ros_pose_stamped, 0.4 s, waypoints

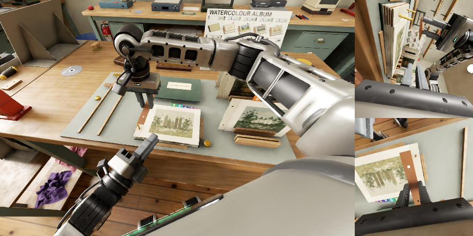R 454 -32 101, 0 0 -100, 48 88 0, 23. L 307 -22 96, 60 -80 3, 3 6 100, 10. Base. Head -20 52. Camera 111 -26 434, 58 -21 -79, -34 -94 0
right_pose: {position: {x: 0.4536, y: -0.0321, z: 0.1005}, orientation: {x: -0.247, y: -0.969, z: -0.001, w: 0.000}}
right_gripper: {position: 0.0227}
left_pose: {position: {x: 0.3069, y: -0.0216, z: 0.0956}, orientation: {x: 0.653, y: 0.241, z: 0.206, w: 0.688}}
left_gripper: {position: 0.0100}
base: {forward: 0.0000, left: 0.0000, turn_left: 0.000}
head: {pan: -0.350, tilt: 0.907}

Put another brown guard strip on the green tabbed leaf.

right_pose: {position: {x: 0.4605, y: 0.0117, z: 0.0875}, orientation: {x: -0.247, y: -0.969, z: -0.003, w: -0.001}}
right_gripper: {position: 0.0003}
left_pose: {position: {x: 0.3068, y: -0.0216, z: 0.0956}, orientation: {x: 0.652, y: 0.240, z: 0.206, w: 0.689}}
